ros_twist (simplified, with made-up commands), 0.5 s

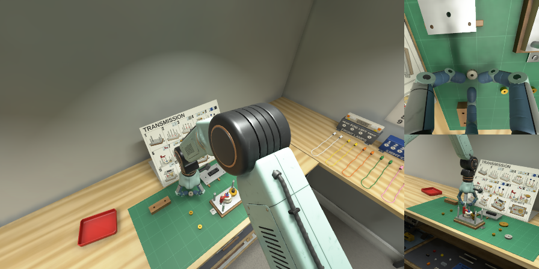R 473 206 25, 1 0 -100, -100 6 -1, 25, tips 0 -20 132, 18 10 132, -18 10 133. Base. Camera 57 201 725, 75 -8 -66, -11 -99 0

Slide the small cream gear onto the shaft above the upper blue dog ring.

twist: {linear: {x: -0.003, y: 0.001, z: -0.054}, angular: {x: 0.00, y: 0.00, z: 0.00}}
gripper: {position: 0.025}
thumb: {thumb_x: 0.000, thumb_y: 0.000, thumb_z: 0.000}
index: {index_x: 0.000, index_y: 0.000, index_z: 0.000}
middle: {middle_x: 0.000, middle_y: 0.000, middle_z: 0.000}
cmd_vel: {linear: {x: 0.000, y: 0.000}, angular: {z: 0.000}}
